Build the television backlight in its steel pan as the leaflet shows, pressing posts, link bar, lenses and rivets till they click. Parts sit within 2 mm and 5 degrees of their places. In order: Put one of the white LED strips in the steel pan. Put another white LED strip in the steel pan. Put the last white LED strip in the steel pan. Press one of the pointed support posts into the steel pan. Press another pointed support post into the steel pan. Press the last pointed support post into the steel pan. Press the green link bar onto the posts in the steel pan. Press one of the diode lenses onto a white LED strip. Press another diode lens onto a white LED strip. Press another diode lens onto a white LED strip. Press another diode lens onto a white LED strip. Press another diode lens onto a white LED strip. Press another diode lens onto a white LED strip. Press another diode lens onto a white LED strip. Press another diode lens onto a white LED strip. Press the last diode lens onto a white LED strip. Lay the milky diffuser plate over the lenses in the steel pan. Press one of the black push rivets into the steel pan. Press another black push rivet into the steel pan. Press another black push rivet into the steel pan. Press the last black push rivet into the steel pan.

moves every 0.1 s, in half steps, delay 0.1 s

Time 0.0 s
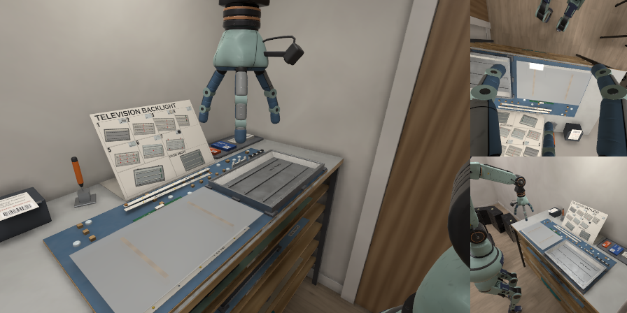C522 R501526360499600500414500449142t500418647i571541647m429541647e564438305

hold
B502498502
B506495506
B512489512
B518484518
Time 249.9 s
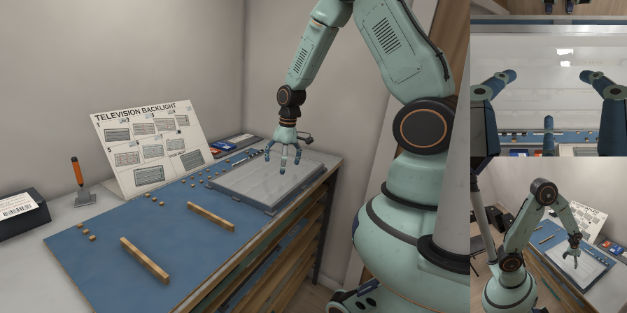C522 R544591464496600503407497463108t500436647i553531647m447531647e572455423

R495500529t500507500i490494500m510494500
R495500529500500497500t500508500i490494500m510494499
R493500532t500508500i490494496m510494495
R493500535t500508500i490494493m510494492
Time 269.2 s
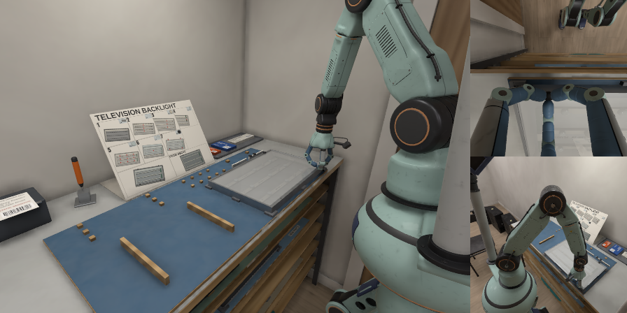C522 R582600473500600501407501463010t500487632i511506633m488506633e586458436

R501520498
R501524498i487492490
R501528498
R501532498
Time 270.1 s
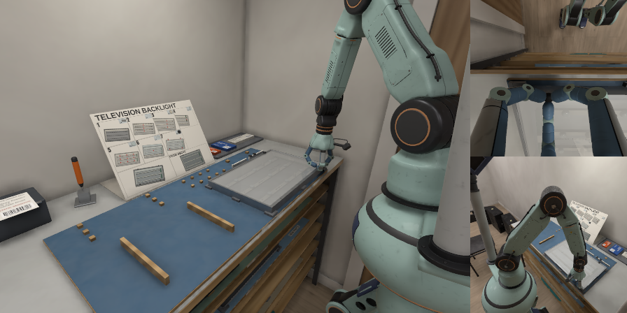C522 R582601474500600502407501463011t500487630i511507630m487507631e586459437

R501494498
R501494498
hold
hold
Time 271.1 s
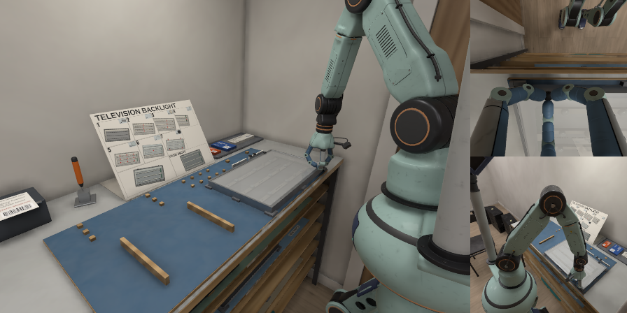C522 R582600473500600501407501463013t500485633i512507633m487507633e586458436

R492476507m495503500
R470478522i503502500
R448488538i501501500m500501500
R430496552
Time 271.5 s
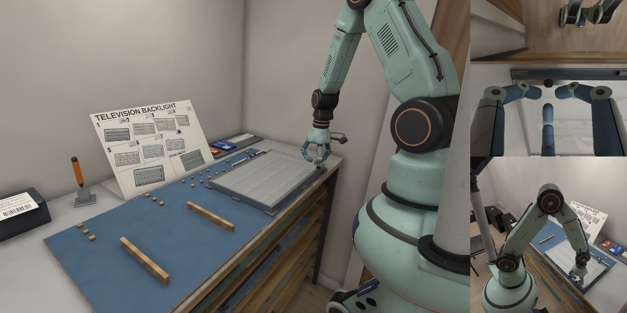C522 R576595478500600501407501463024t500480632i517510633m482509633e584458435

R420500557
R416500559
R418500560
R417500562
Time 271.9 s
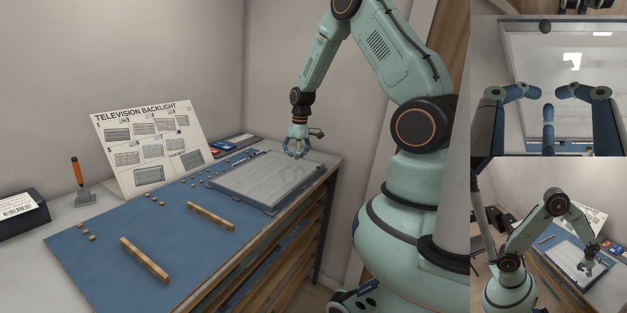C522 R560595489501600501407501463025t500479632i517510633m482510633e578463438

R418502560
R418502560
R417500562
R418500560
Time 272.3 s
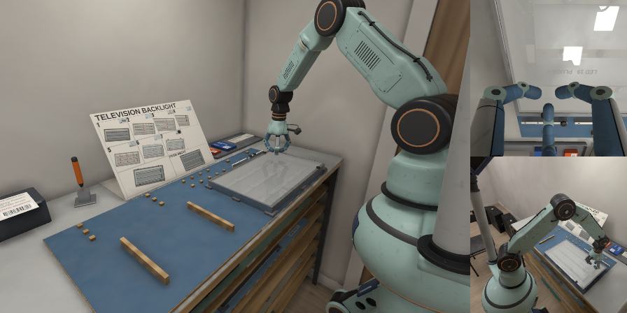C522 R542595502500600500407501463025t500479632i517510633m483510633e570472444

R418500560
R428502553
R439504543
R464512527
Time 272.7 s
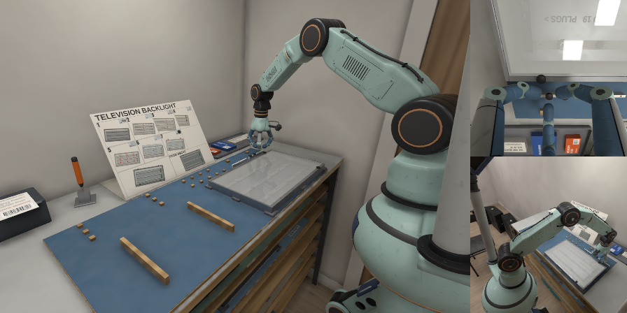C522 R525595514500600500407501463025t500479632i517510633m483510633e563485450

R485520513
R495514504
hold
hold
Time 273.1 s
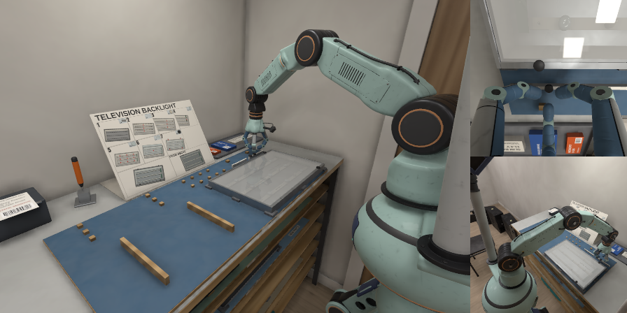C522 R521598517500600501407500463025t500479632i517510633m483510633e560492452

hold
hold
R500512500
R500522500
R500526500
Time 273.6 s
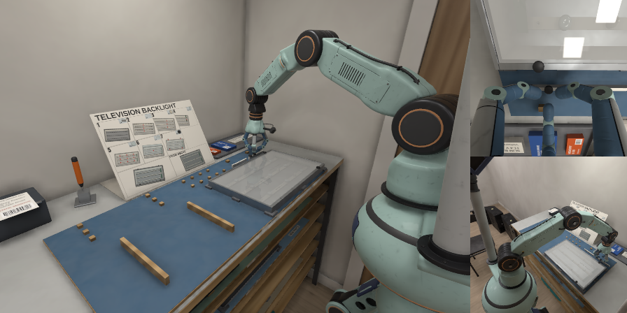C522 R521600517500600501407500463025t500479632i517510633m483510633e560492452

R500522500
hold
R501504498
hold
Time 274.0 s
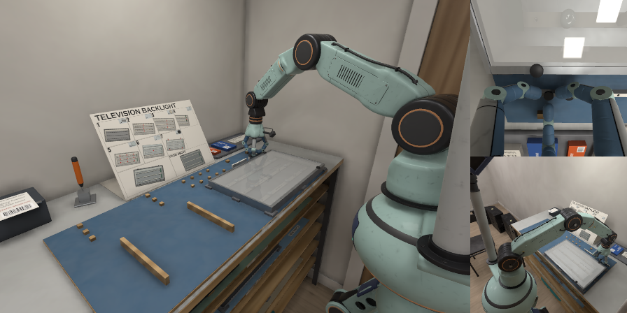C522 R521603517500600501407500463025t500479632i517510633m483510633e559495453

R500500500
Rt500505500i495497499m505497499
hold
Ri495498500
Rt500504500i496498500m504498500
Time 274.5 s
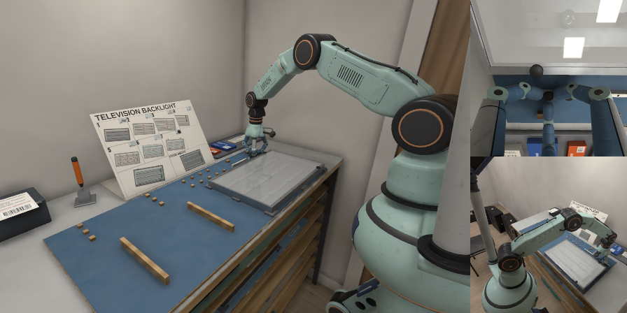C522 R521603517500600501407500463017t500483632i514508632m486508633e559495453

Rt500504500i496498500m504498500
Rt500504500i496497500m504498500
Rt500504500i500499500m501500500
Rt500503497i495497496m505497496
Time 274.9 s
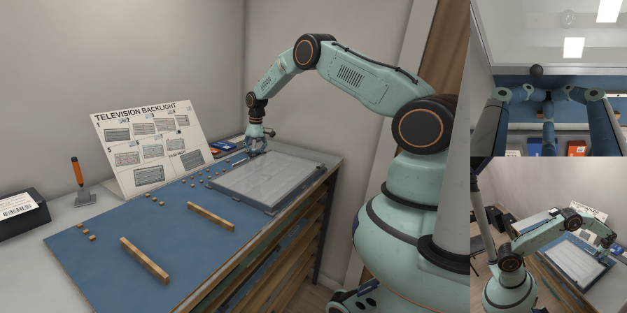C522 R521603517500600501407500463010t500487633i511506633m489506633e559495453

Rt500506495i490494492m510494492
Rt500509492i486492488m514492488
Ri486492489m514492489
hold
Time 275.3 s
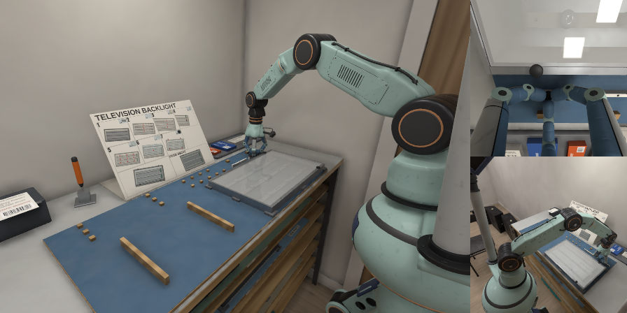C522 R521603517500600501407500463010t500487633i511506633m489506633e559495453

Rt500509493
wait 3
R500500500
R500494500
R500486500
R500476500
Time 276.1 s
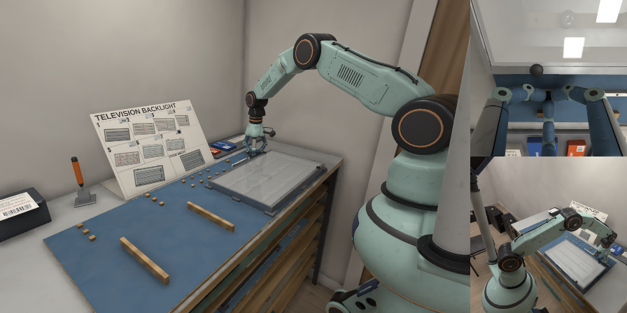C522 R521602517500600501407500463010t500487632i511506633m489506633e560495453

R498468496
R487468477
R473472454
R461482432
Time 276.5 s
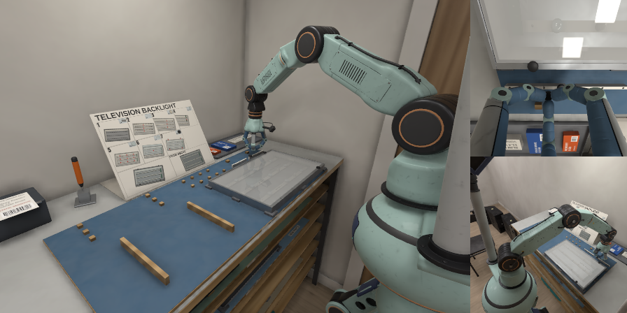C522 R520596514500600501407500463010t500487632i511506633m489506633e560490451

R454494419
R452500415
R450502411
R452502412
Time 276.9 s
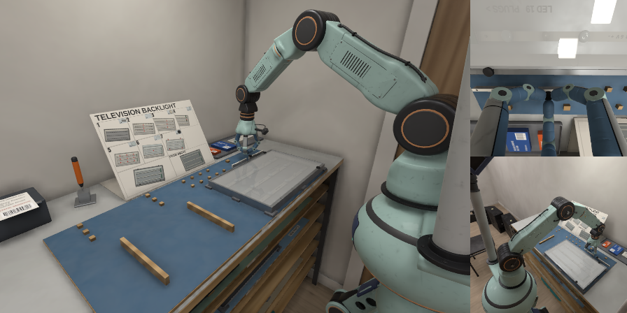C522 R508595493500600501407500463010t500487632i511506633m489506633e554481439

R452500412499500502500
R451500414
R452502415
R452502415
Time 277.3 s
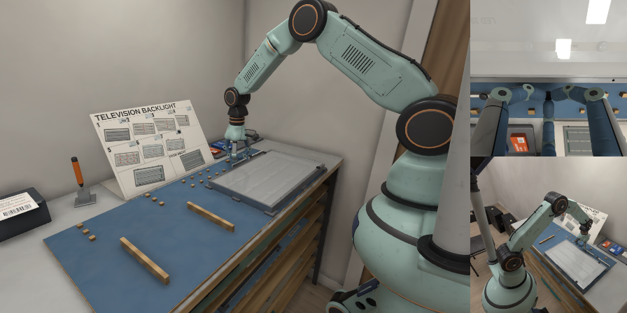C522 R499595476499600501407500463010t500487632i511506633m489506633e550477432

R452500415
R458500424
R467502439
R474502455
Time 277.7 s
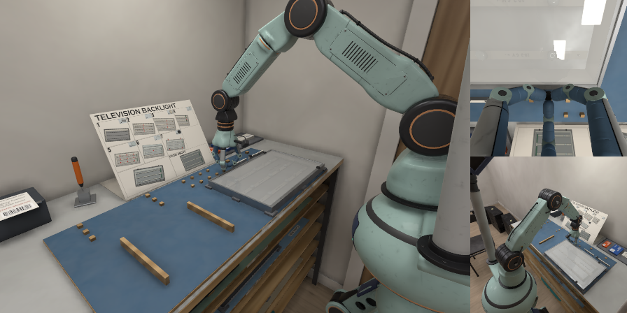C522 R489595459499600501407500463010t500487632i511506633m489506633e545475424

R483500469
hold
R498500496
hold
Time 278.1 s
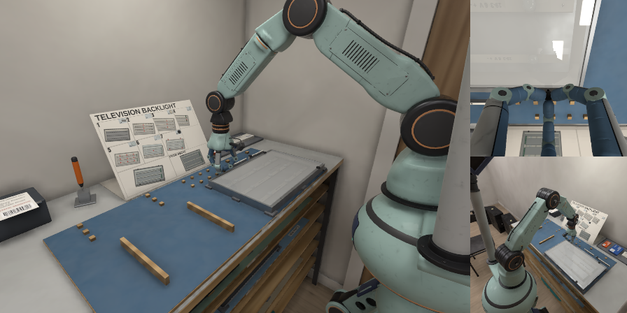C522 R486595453499600501407499463010t500487632i511506633m489506633e543475420

hold
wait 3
R500506503
R500512503
R499514502
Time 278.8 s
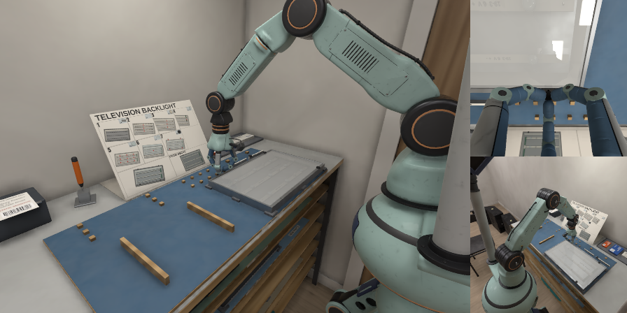C522 R486596453499600501407499463010t500487632i511506633m489506633e543475421

R499512502
R500510500t500509494i485493489
R500506500
hold
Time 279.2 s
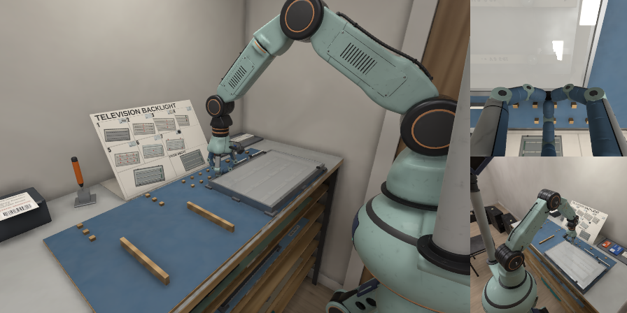C522 R486599454499600501407499463010t500487633i511506633m489506633e542477421

R500502500
hold
hold
hold
R500502500
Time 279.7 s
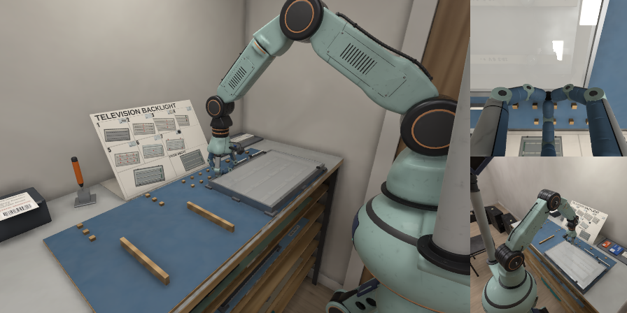C522 R486599454499600501407499463010t500487633i511506633m488506633e542477421

R500506500
R500512500
R500516500
R500522500
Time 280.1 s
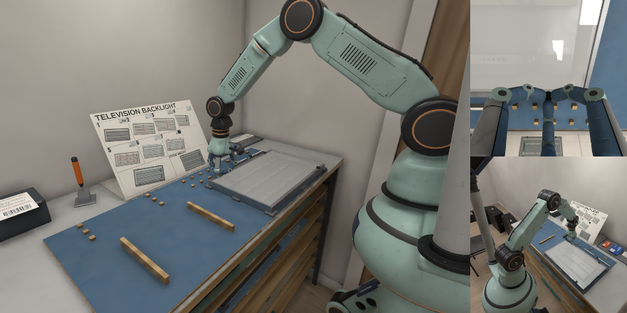C522 R486599454499600501407499463010t500487632i511507633m488506633e541477421

R500526500i487492489
R501532498
R501534498
hold
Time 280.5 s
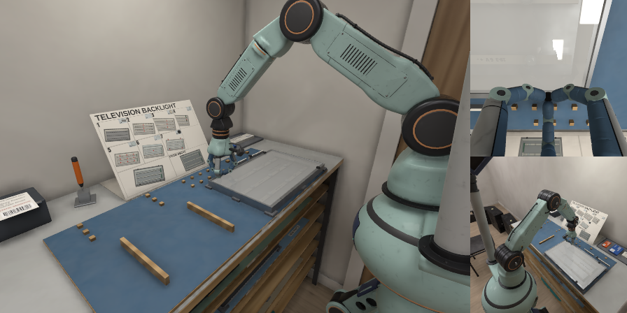C522 R486600454498600501407499463011t500486631i511507631m488506631e541478422

hold
R503520500
R503508500
R500500500
R500494500
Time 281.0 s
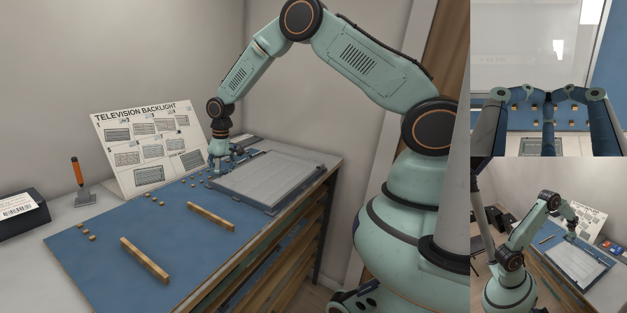C522 R486600454499600501407499463011t500486631i511507631m488506631e541478421

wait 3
Rt500505497i493496495m507496495
R501500498t500500499i499500500m501500500
Rt500498500i502501500m498501500
Rt500495500i504502500m496502500
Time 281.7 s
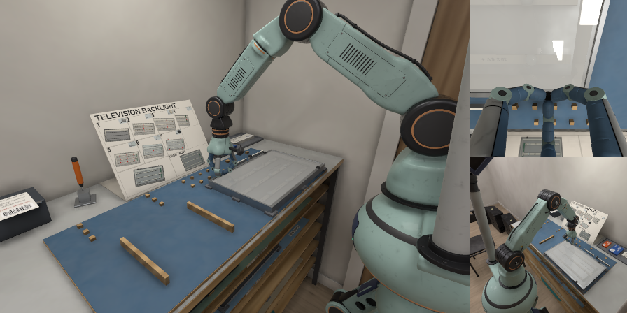C522 R486600454499600501407499463010t500486633i511506633m488506633e541477421

R503488502t500493500i507504500m493504500
R504474511t500495500m495503500
R517476533
R533488559
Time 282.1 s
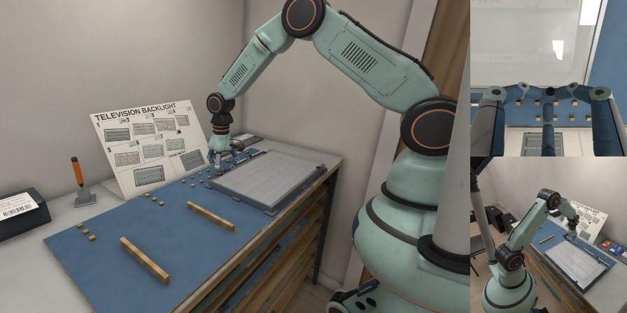C522 R487596455499600501407499463024t500480632i517510633m483509633e543476421

R544496580m500501500
R547500590
R549502594
R548500588
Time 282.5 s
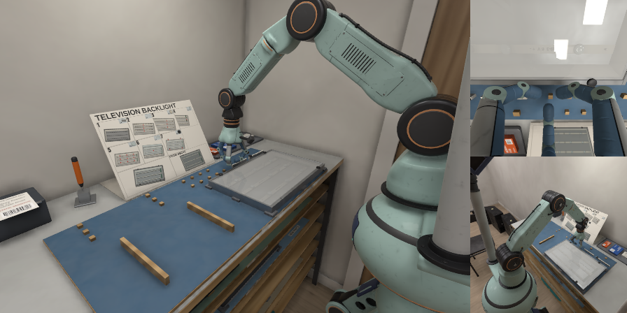C522 R496595473499600500407499463025t500479633i518510633m482510633e547476429

R550500592
R549500591
R549500594
R548502588
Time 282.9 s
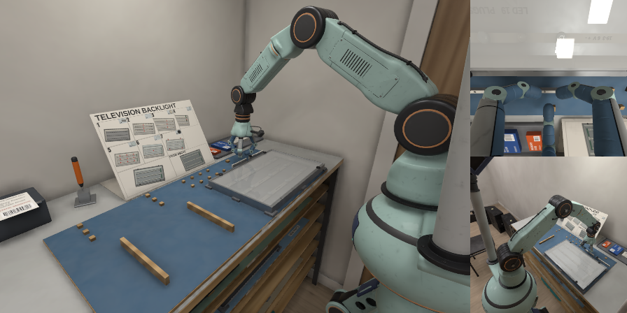C522 R507595493499600500407499463025t500479633i518510633m483510633e553481439

R544502580
R535504565
R521512539
R509520517
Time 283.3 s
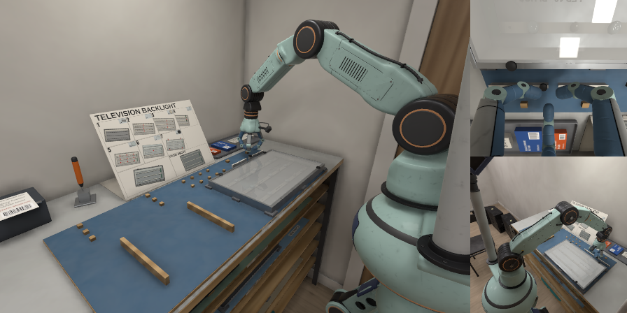C522 R516596509499600500407499463025t500479633i518510633m483510633e558487447

hold
R500504503
hold
hold
hold
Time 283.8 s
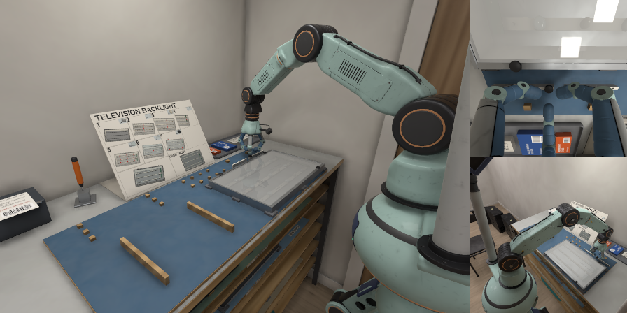C522 R516598511499600501407500463025t500479633i518510633m483510633e558489449

R500512500
R500522500
R499524502
R499520502
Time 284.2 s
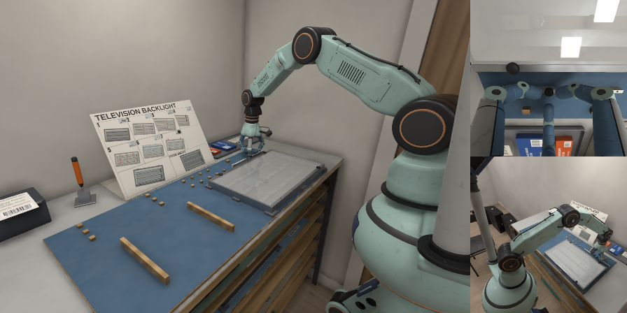C522 R516602511499600501407500463025t500479633i518510633m483510633e557492450

R500512500
hold
hold
Rt500505500i496497500m505497500
hold
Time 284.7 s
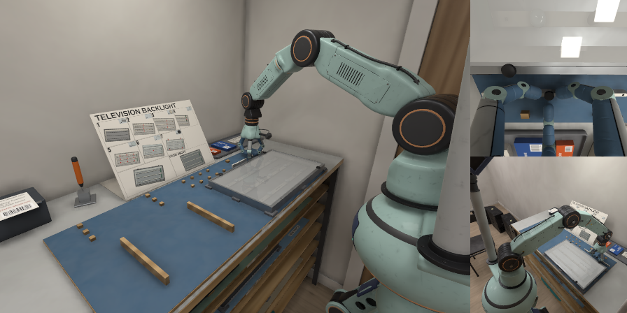C522 R516603511499600501407500463025t500479633i518510633m483510633e557493450

Rt500505500i495497500
Rt500504500i495498500m505497500
Rt500504500i495498500m505497500
Rt500504500i495497500m505497500
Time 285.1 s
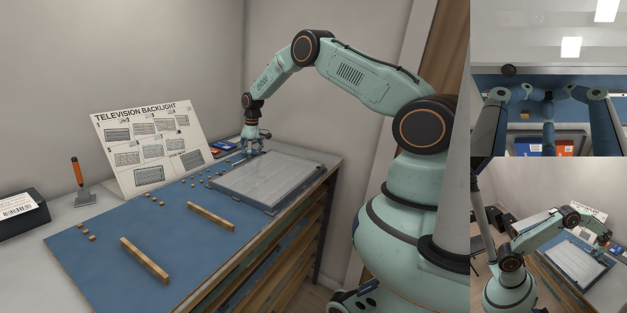C522 R516603511499600501407500463013t500485633i513507633m488507633e557492450

Rt500504500i500500499m501500499
Rt500502498i496498496m504498496
Rt500503497i494497495m506496495
R500502500t500503497i493496495m507495495
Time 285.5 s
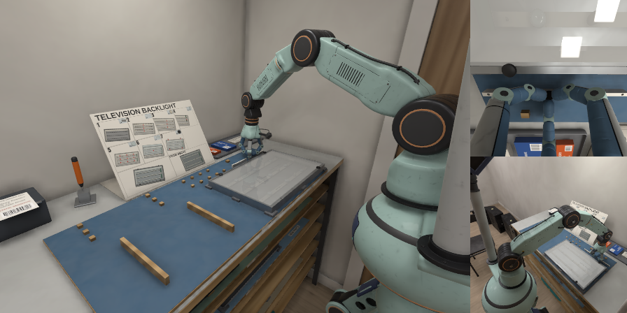C522 R516603511499600501407500463010t500488633i512507633m489507633e557492450

Rt500504497i492496495
Ri491496495m508496495
Rt500505496i491496494m509495494
Rt500506496i490495494
R500500500t500506495i489495493m510494493
R500494500
R500486500t500508495i488494492m512494492
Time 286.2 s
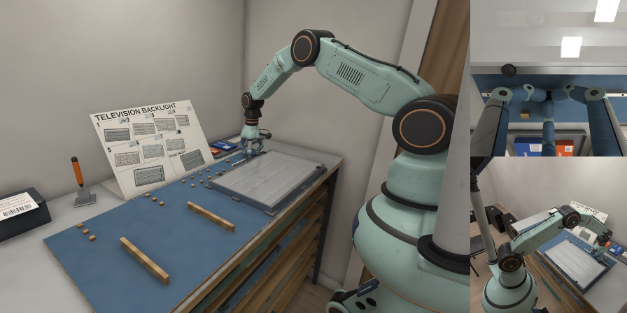C522 R516603511499600501407500463010t500487633i512506633m489506633e557492450

R500474500t500508494i487494491m512493491
R502468494t500509494i486494490m513493490
R506468472
R510472445t500510493i485493489m514492489
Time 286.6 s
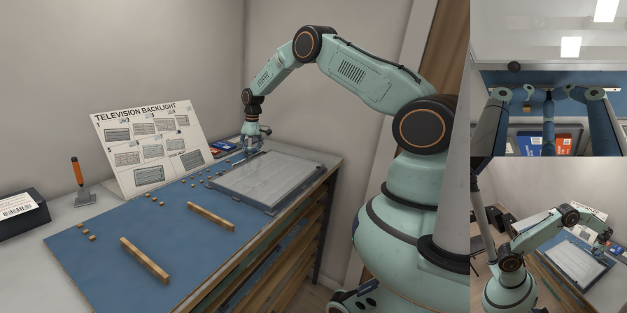C522 R517598510499600501407500463010t500487633i512506633m489506633e558486447

R515484418
R518496405
R520500399
R520500399
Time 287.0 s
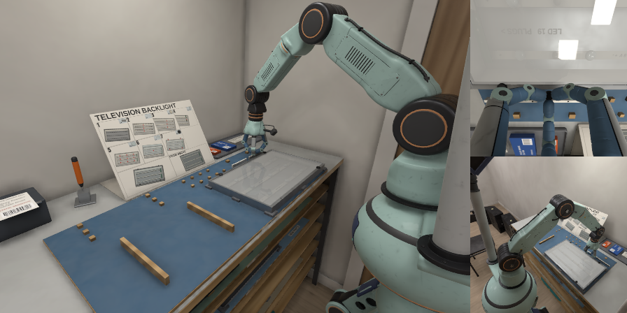C522 R520595494499600501407499463010t500487633i512506633m490506633e559476440

R519500401
R519500401
R520502399
R520502399
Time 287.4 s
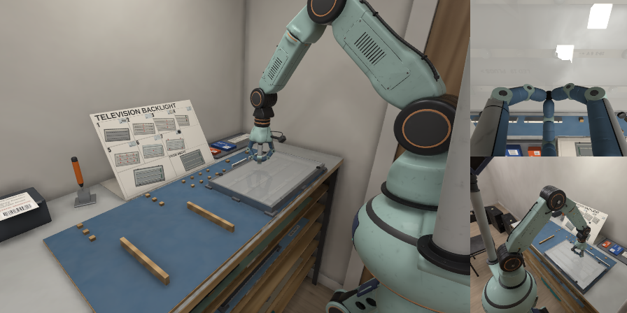C522 R524595472499600501407499463010t500487633i512506633m490506633e561465429

R519500401
R519500401
R519500401
R520500399
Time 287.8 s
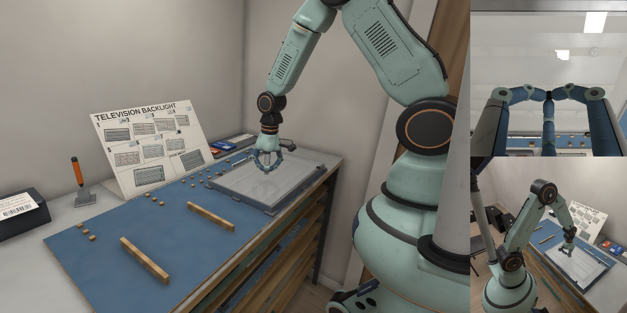C522 R529595450499600501407499463010t500487633i512506633m490506633e562458419

R519500401i484494489
R519502403
R517502412
R515500425
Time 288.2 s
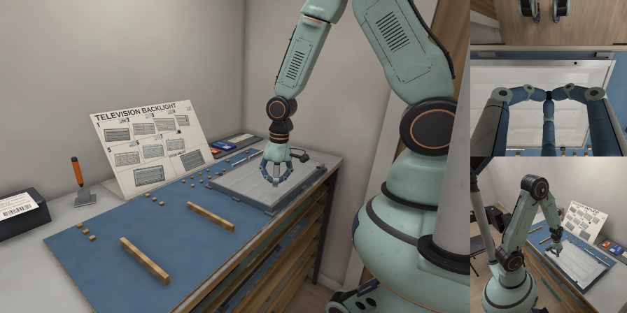C522 R533595425499600501407499463010t500488632i512507633m489506633e563452407

R510500447
R506500466
R502500484
R501500496
